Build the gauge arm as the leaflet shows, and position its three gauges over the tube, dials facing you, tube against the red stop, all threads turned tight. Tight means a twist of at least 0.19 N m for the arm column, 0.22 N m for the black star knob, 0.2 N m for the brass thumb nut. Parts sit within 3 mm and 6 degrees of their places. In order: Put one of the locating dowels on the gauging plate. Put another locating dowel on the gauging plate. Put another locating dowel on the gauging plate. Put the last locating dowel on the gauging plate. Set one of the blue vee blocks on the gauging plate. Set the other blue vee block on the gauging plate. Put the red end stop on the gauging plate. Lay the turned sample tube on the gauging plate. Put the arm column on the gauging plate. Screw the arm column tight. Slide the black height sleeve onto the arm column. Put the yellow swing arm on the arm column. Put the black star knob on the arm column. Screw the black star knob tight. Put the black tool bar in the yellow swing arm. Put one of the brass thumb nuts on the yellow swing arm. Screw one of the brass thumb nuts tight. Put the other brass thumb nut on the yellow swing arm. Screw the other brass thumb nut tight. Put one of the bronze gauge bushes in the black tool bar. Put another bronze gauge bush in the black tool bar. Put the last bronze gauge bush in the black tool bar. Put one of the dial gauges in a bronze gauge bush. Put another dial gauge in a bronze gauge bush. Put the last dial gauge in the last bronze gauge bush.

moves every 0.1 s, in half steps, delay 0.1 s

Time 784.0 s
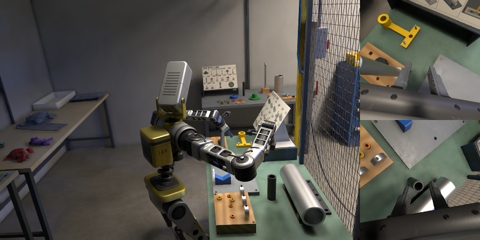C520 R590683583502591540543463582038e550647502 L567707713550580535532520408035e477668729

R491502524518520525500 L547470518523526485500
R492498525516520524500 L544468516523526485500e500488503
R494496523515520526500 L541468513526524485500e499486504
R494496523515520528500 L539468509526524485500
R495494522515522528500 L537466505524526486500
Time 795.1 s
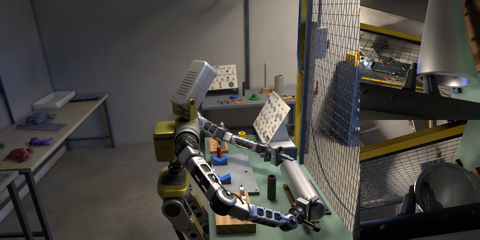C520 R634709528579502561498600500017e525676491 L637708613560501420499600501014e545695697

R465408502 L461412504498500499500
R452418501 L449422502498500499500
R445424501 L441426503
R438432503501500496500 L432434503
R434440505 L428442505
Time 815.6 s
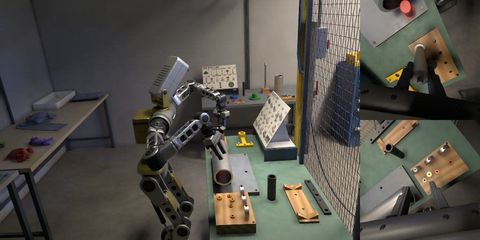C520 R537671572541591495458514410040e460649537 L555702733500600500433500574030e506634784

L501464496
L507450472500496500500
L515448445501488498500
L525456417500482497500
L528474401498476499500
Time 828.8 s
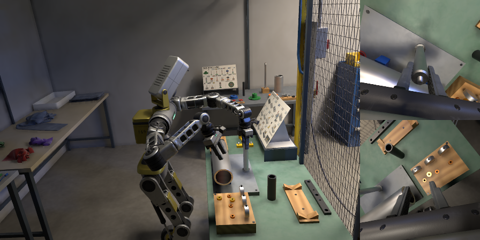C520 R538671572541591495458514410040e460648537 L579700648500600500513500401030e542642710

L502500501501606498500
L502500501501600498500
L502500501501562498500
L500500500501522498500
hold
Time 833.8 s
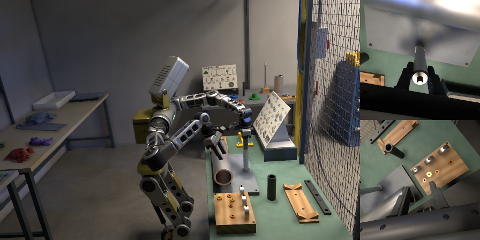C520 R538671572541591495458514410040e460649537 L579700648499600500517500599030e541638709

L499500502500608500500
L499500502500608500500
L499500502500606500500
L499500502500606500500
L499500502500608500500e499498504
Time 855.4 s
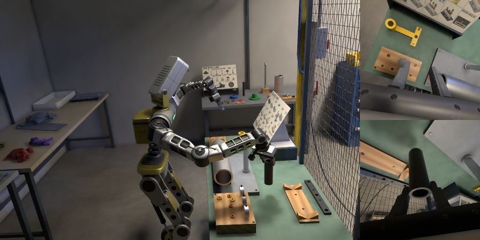C520 R599697593533588534428500569043e512663565 L558670741541591495511490401042e489643793

R482408556502474501500
R481408554501472498500
R480412559501472498500
R477418565500474500500
R474430575500476500500
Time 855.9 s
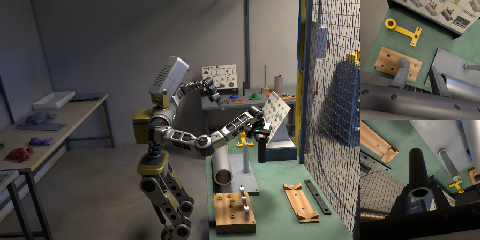C520 R594672608524588540414500551043e517652571 L558670741541591495511490401042e489643793

R471442585501476498500
R468456591501478498500
R467470595502482501500e519492539
R469486597502486501500e521504544
R471494591500488500500
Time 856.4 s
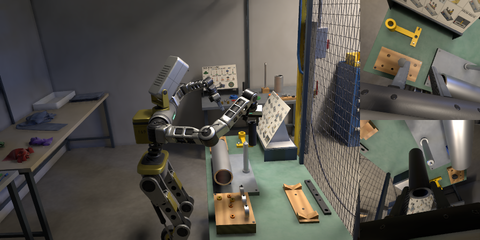C520 R585656633514588545404500529043e523646580 L558670741541591495511490401042e489643793

R476498569500492500500
R484498544
R492500522
hold
hold
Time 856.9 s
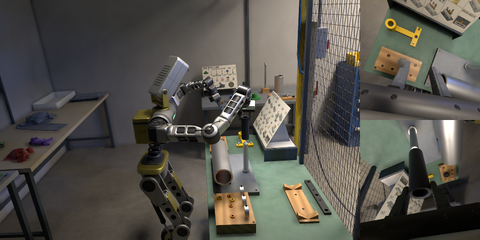C520 R579655649511588546403500523043e526647587 L558670741541591495511490401042e489643793

hold
R501510498
R501522498498498499500
R500528497
R498528499
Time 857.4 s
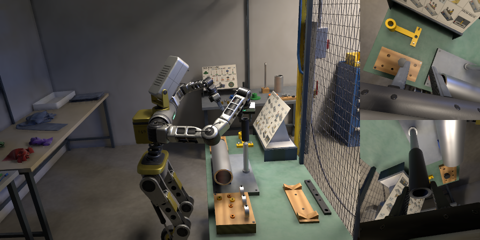C520 R580658649511588546403500523043e525648587 L558670741541591495511490401042e489643793

R500526500
R500522500
R499512502
hold
R500498500
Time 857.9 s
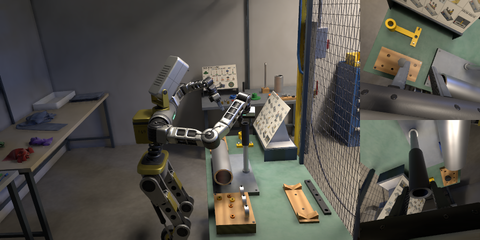C520 R580665649511588545403500522043e525652585 L558670741541591495511490401042e489643793

hold
R500500500
R498512499
R498528499
R500552500
R500572500
R500584500
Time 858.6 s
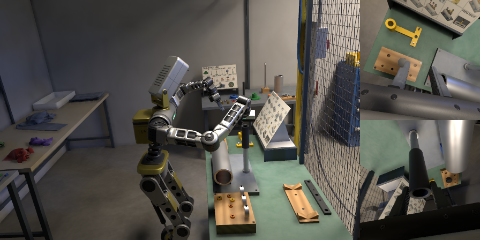C520 R580671649511588545403501522043e524656584 L558670741541591495511490401042e489643793

R500590500
R498592499
R498590499
R500578500
R500566500
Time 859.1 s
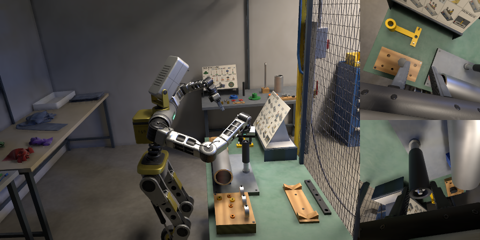C520 R580694649511588546403500522043e520669581 L558670741541591495511490401042e489643793

R498548499
R498530499
R500512500
R500502500
hold
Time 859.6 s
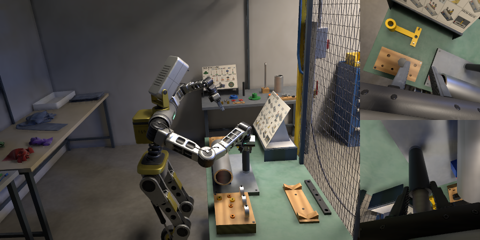C520 R580708649511588546403501522043e518675581 L558670741541591495511490401042e489643793

hold
R500502500500500500525
hold
hold
hold
R500490500 L502504504500496500500
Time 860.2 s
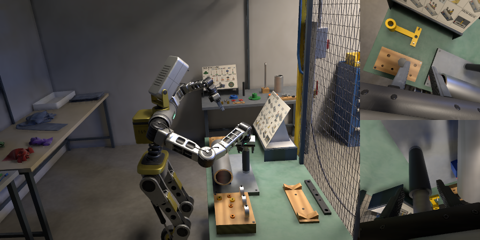C520 R580708649511588546403501522068e518675581 L558670741541591495511490401042e489643793

R500474500 L508512509500492503500
R500448500 L516524518501484506500
R500420500 L524534528499474507500
R498406499 L526540532498468509500
R495408496497498500500 L524538530498466509500
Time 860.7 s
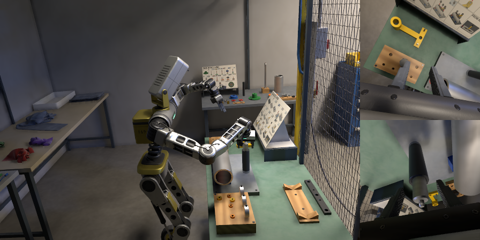C520 R580697649511588546403501522068e519670581 L561675745538593500523491403042e490643793

R485424477493490499500 L524534528498464509500
R467444446487482500500 L521532525497464510500
R455466423483476502500 L518530523497464510538
R453482422482470500500 L515526520496464507500
R457490427480468499500e478472455 L513524519496464507500
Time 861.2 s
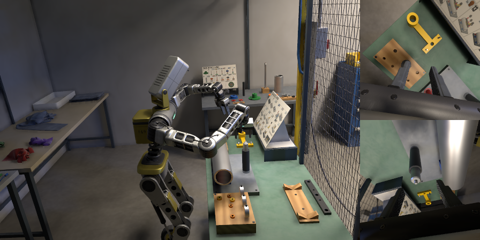C520 R573679639506592539401502511068e520659576 L567684752527596508555492417050e496643791

R461494434478468498500e476460457 L513522519494464508500e515494492
R466496441478470495500e473454457 L513520516494464508500
R470496446478470495500e474454463 L514518514494464508500
R473496449480470493500e476466470 L511522515492466506500
R474494453481468492500e475468471 L511520515492466506500e504502498
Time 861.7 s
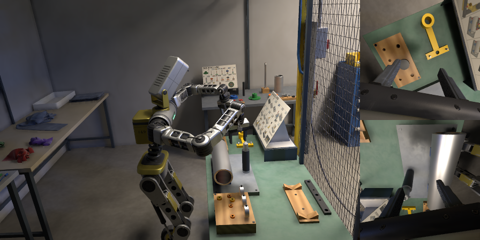C520 R563677621501598521402506481068e513649564 L571690757516598511580493441080e501642789

R474494453481470492500e473474473 L511518512492464506500
R477494452482470490500e472472474 L512518510493464505500
R479496454483470489500e466476469 L511518512492464504500
R478494455483470489500 L509516511490466502500
R476494454485470487500 L509516511490466502500
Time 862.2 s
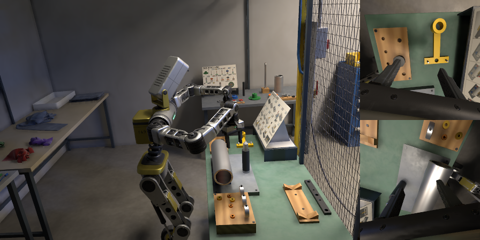C520 R557675608507600505413508452068e505642556 L574696760508599507596494472080e504643787

R477496452485470487500 L511518512490464502500
R476492451484470484500 L512516510490464502500
R473492449486470483500 L512516510489464501500
R472492443488470483500 L512516510490464499500
R469492437490470484500 L512516510490464499500
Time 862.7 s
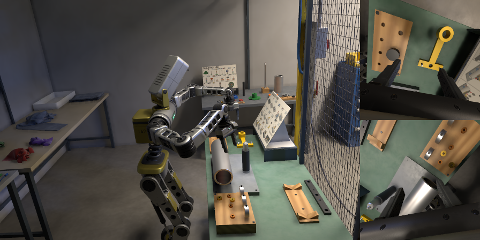C520 R550674595522597494432511428068e492642547 L577700763505600499600495506080e506644786

R462490430490470484500 L514516509490466499500
R456488422491472482500 L512516510491466498500
R460488430494478485500 L514516512490464497500
R470492449496484492500 L514516512490464497500
R483496470498492496500 L515520513491466495500
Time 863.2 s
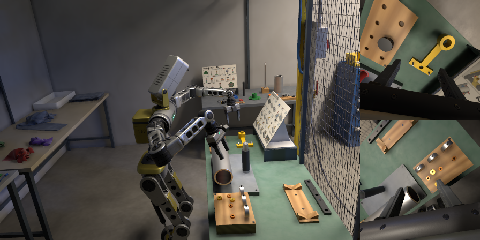C520 R540671576538592495455514412068e465644537 L580705766507599492592496539080e506645786

L517520514491464495500
L515518513491464495500
R500500500 L518518513492464494500
L517520514492464494500
L518520515492466494500
